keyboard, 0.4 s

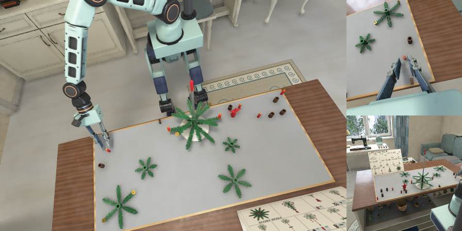R -431 778 251, 12 82 -56, -98 0 -20, 26. Camera 849, -12 90 43, 99 13 0

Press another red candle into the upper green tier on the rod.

> d3 f20 s19
